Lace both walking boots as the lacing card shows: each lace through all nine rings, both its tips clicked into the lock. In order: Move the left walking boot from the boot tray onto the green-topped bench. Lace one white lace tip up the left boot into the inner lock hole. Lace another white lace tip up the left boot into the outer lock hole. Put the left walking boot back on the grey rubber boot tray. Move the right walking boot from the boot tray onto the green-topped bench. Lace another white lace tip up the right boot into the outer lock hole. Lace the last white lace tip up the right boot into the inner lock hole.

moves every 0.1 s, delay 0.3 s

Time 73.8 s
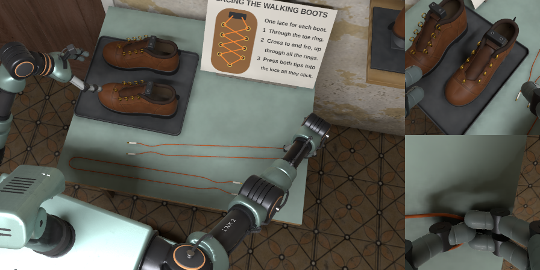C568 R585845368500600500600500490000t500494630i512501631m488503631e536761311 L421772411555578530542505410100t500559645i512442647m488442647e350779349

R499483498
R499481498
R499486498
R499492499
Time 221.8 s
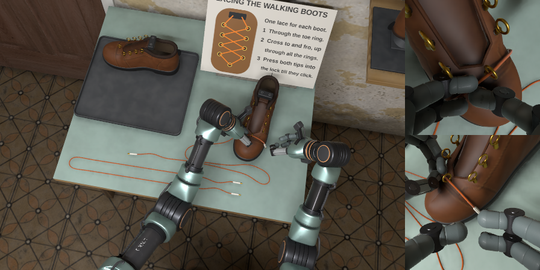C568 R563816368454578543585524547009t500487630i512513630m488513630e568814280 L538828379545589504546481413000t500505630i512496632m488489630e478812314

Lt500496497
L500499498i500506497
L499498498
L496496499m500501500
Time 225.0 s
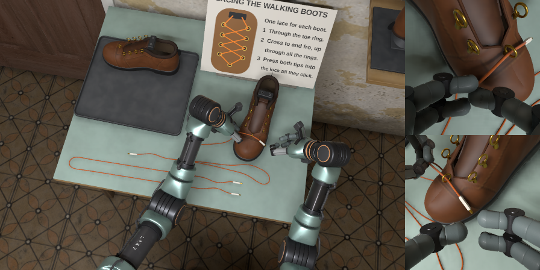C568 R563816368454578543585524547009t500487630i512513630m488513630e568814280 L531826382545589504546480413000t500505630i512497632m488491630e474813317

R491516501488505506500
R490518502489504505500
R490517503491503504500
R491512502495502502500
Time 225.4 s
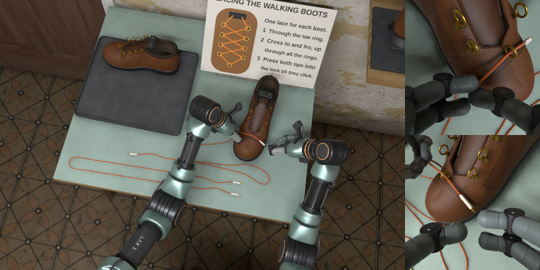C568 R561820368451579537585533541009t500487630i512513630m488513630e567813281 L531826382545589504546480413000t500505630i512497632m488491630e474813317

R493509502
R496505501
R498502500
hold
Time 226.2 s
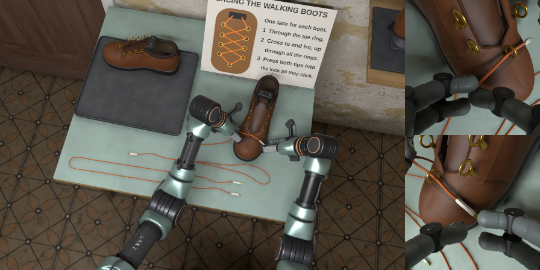C568 R556828370448580531584542534009t500487630i512513630m488513630e565812282 L531826382545589504546480413000t500505630i512497632m488491630e474813317

R495506502
R494506502
R495505502
R497504501
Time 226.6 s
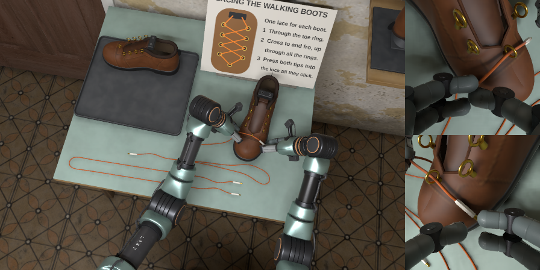C568 R556829370449580530585541534009t500487630i512513630m488513630e564812282 L531826382545589504546480413000t500505630i512497632m488491630e474813317

hold
hold
Rt500504500i500496500m500496500
Rt500505500i500495500m500495500
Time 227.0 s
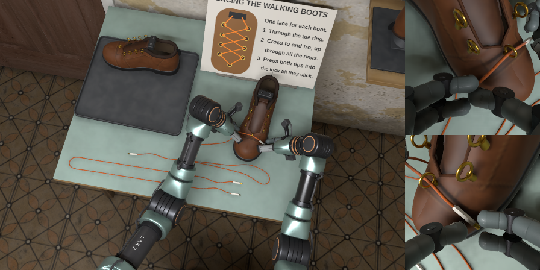C568 R554832372449580530585541534009t500487630i512513630m488513630e563813282 L531826382545589504546480413000t500505630i512497632m488491630e474813317

hold
Rt500504500i500495500m500495500
Rt500499500i500499500m500499500
Rt500502498i500498499m500499499
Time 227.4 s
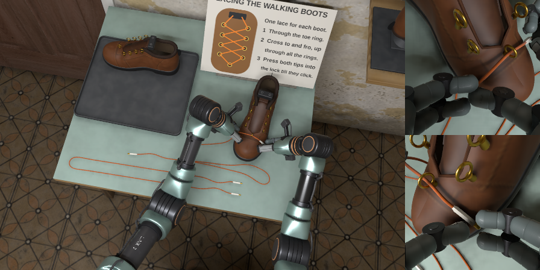C568 R554832372449580531585541534002t500490630i512509630m488509630e563813282 L531826382545589504546480413000t500505630i512497632m488491630e474813317

Rt500504497i500497498m500497498
Ri500496498
hold
hold
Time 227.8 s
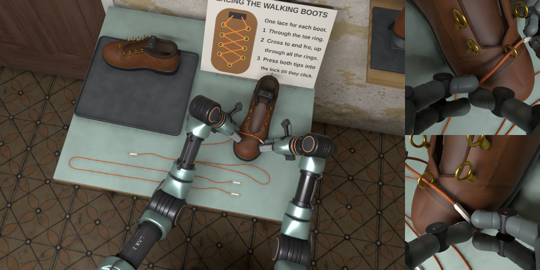C568 R554832372449580531585541534000t500491629i512507631m488507630e563813282 L531826382545589504546480413000t500505630i512497632m488491630e474813317

Rm500499500
hold
hold
hold
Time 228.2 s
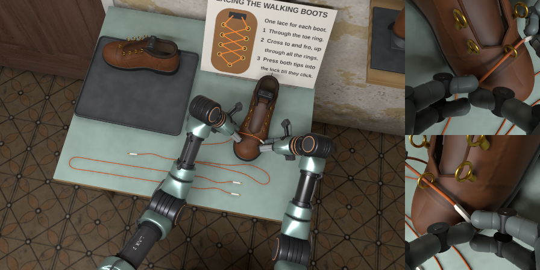C568 R554832371449580531585541534000t500493629i512507630m488504629e563813282 L531826382545589504546480413000t500505630i512497632m488491630e474813317

hold
hold
hold
hold
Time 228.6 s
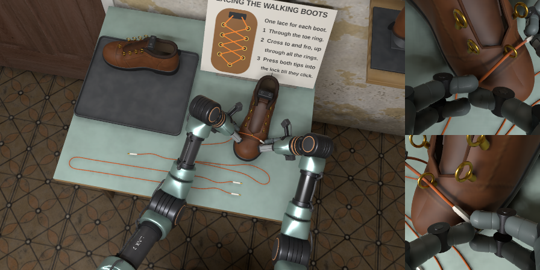C568 R554832372449580531585541534000t500493629i512506630m488504629e563813282 L531826382545589504546480413000t500505630i512497632m488491630e474813317

hold
hold
Lt500499499i500503498
Lt500502499i500500498m500499500
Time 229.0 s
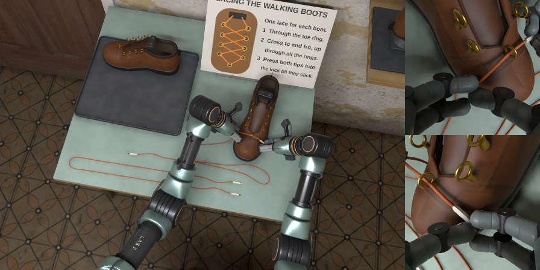C568 R554832372449580531585541534000t500493629i512506630m488504629e563813282 L531826382545589504546480413000t500505630i512497632m488491630e474813317

Lt500506500i500494499m500497501
Lt500508500i500491499m500497501
hold
Li500495500
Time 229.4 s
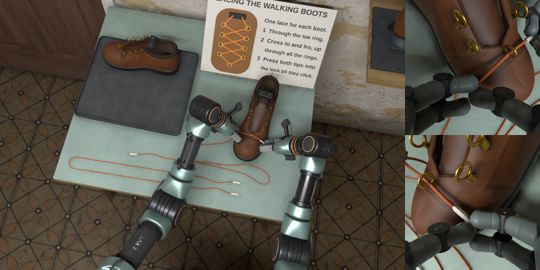C568 R554832372449580531585541534000t500493629i512506630m488504629e563813282 L531826382545589504546480413000t500505629i512497631m488491630e474813317

hold
hold
hold
L498496499
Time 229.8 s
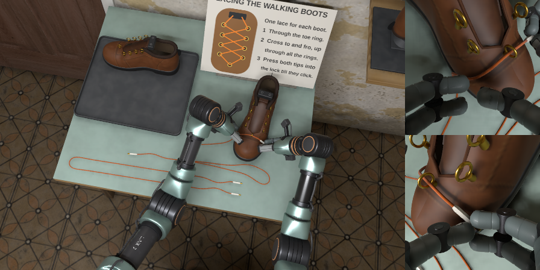C568 R554832372449580531585541534000t500493629i512506630m488504629e563813282 L531826382545589504546480413008t500513629i512489630m488488630e474813317

L496492498
Rt500502499 L493487498501500498500
L490482499502499495500
L485477499504499491500
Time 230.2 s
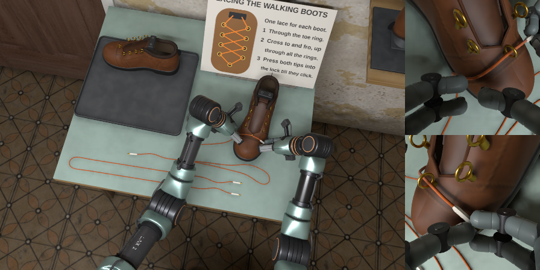C568 R554832372449580531585541534000t500493629i512506630m488504629e563813282 L531826382545589504546480413008t500513629i512488631m488488630e474813317

L483475499505498488500
L484476500506498487500
L488480500505498488500
L492487499503499492500
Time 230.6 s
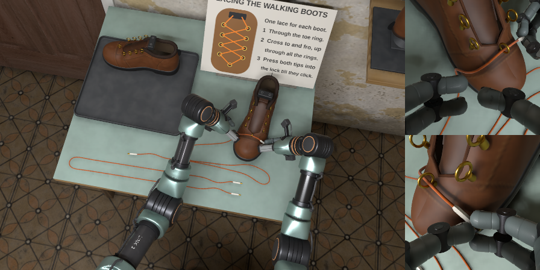C568 R554832372449580531585541534000t500493629i512506630m488504629e563813282 L526818382553584508545480413008t500513629i512488631m488488630e468816318

L496494499501500496500
L499497499
hold
hold
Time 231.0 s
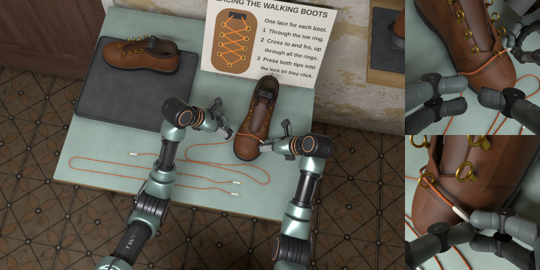C568 R554832371449580531585541534000t500493629i512506630m488504629e563813282 L522811382564576513544478413008t500513629i512488631m488488630e463819318

hold
Lt500501501i500499501m500499501
Lt500510509i500491508m500490508
Lt500529517i500470517m500469517
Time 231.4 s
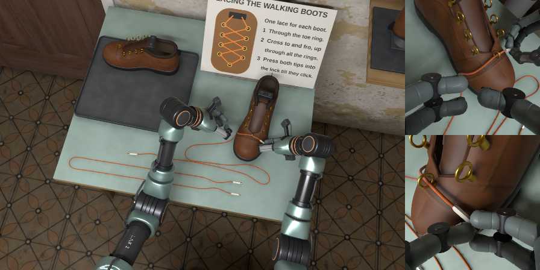C568 R554832372449580531585541534000t500493629i512506630m488504629e563813282 L522810382565575513544477413008t500513629i512488631m488488630e462819319

Lt500550516i500451516m500451516
Lt500549507i500454508m500454508
Lt500531500m500471500
Lt500516497i500483497m500483497
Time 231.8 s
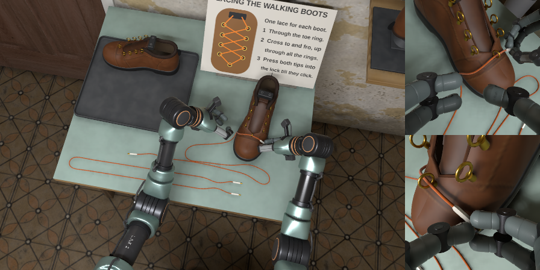C568 R554832372449580531585541534000t500493629i512506630m488504629e563813282 L522811382565575513544477413045t500532643i512469644m488469644e462819319

hold
hold
R500498498 L500498499502501500500t500495499i500505499m500505499
R501497498 L501498499504503500500t500488500i500511500m500512500
